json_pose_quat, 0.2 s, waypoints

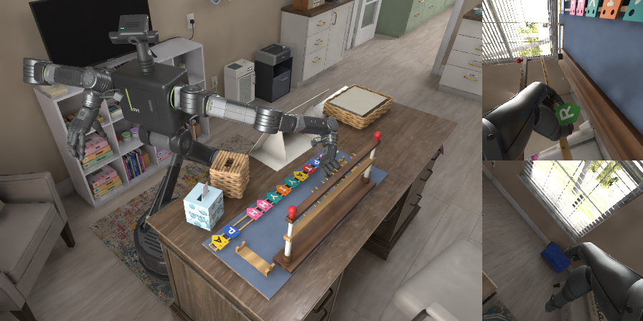R 428 76 1149, 0 0 -100, 100 0 0, 96, tips 15 -12 123, 21 106 124, 4 106 125, -13 107 122, -28 104 102. L -34 841 919, 27 74 -61, -94 33 -1, 26, tips 16 -18 125, 15 -74 125, 6 -45 63, -10 -43 56, -22 -42 51. Base. Camera 1067 950 1838, -70 -35 -62, -43 90 -1
{"right": {"position": [0.428, 0.076, 1.149], "rotation": [0.001, 0.707, 0.707, -0.003], "gripper": 0.096, "thumb": [0.015, -0.012, 0.123], "index": [0.021, 0.106, 0.124], "middle": [0.004, 0.106, 0.125], "ring": [-0.013, 0.107, 0.122], "little": [-0.028, 0.104, 0.102]}, "left": {"position": [-0.034, 0.841, 0.919], "rotation": [0.360, -0.520, 0.733, 0.252], "gripper": 0.026, "thumb": [0.016, -0.018, 0.125], "index": [0.015, -0.074, 0.125], "middle": [0.006, -0.045, 0.063], "ring": [-0.010, -0.043, 0.056], "little": [-0.022, -0.042, 0.051]}, "base": [0.000, 0.000, 0.000]}

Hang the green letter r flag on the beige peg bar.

{"right": {"position": [0.428, 0.077, 1.149]}, "left": {"position": [-0.034, 0.842, 0.920], "rotation": [0.365, -0.515, 0.730, 0.260], "gripper": 0.011, "thumb": [0.016, -0.032, 0.122], "index": [0.017, -0.061, 0.123], "middle": [0.006, -0.045, 0.062]}}
